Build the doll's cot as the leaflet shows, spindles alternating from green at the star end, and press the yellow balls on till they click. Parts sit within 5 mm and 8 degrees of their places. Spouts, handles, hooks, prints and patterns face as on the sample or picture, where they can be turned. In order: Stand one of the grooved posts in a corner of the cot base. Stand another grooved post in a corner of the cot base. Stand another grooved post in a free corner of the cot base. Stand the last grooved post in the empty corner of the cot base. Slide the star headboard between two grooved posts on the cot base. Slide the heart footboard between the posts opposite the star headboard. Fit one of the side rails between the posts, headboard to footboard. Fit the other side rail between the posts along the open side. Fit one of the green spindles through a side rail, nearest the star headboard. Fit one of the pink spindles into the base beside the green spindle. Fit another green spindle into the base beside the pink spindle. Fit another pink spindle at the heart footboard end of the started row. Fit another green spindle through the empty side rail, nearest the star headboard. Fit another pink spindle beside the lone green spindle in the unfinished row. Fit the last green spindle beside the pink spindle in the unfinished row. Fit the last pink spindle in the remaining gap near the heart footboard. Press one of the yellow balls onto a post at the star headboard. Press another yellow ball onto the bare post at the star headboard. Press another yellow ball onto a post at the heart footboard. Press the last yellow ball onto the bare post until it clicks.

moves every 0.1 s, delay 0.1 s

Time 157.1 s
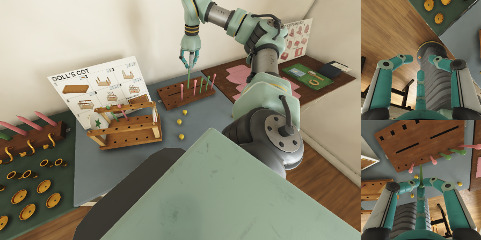C554 R512585400500600500591500458008t500489645i511506645m490506645e569541359 L379572223500600500483500599039t500527646i524486647m477486647e377539157 E454554

R477447471
R470461462
R464475455
R460490451
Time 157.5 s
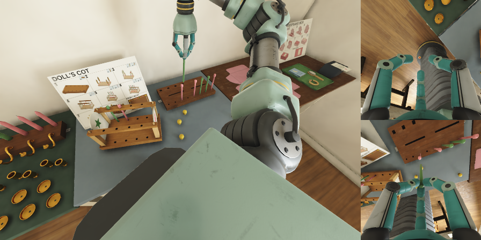C554 R503568390500600501591500458008t500489645i511506645m490506645e564532360 L379572223500600500483500599039t500527646i524486647m477486647e377539158 E454554

R456499452
R453504455
R449505459
R446505463
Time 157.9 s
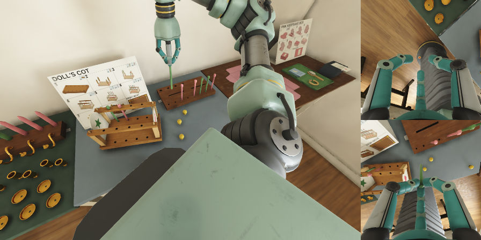C554 R487567373501600501591500458008t500489645i511506645m490506645e555531362 L379572223500600500483500599039t500527646i524486647m477486647e377539158 E454554

R444505468
R441504474
R440504478
R438504481
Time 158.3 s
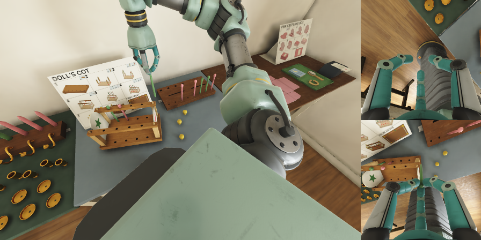C554 R466569362501600500591499458008t500489645i511506645m490506645e536531364 L379572223500600500483500599039t500527646i524486647m477486647e377539158 E454554

R439505483
R445504486
R455505489
R471507493
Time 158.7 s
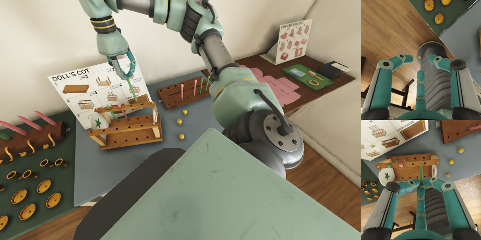C554 R445571357501600500591499458008t500489645i511506645m490506645e514531362 L379572223500600500483500599039t500527646i524486647m477486647e378539158 E454554

R485509496
R496507498
R500503500500500501500
hold
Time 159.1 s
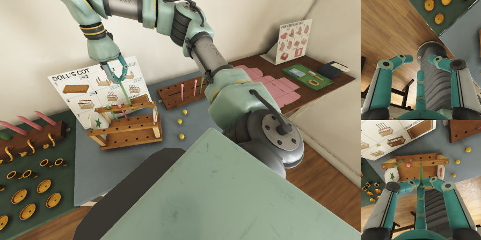C554 R438574355501600500591499458008t500489645i511506645m490506645e507532360 L380572223500600500483500598039t500527646i524486647m477486647e378539158 E454554

hold
hold
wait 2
R503499500
R504499501
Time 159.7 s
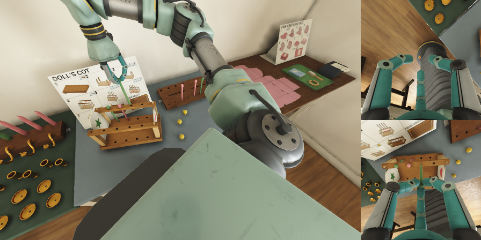C554 R438574355500600500591500458008t500489645i511506645m490506645e507533360 L379572223500600500483500599039t500527646i524486647m477486647e378539158 E454554

hold
hold
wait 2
R501499498501500500500i473484479m526486480
R500499498
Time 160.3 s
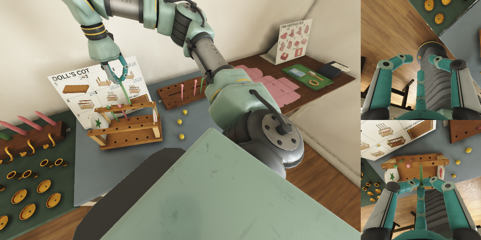C554 R439575356500600500591500458008t500489645i511506645m490506645e507533360 L379572223500600500483500599039t500527646i524486647m477486647e378539157 E454554

R500500498
R501503499
R501505499
R502506500
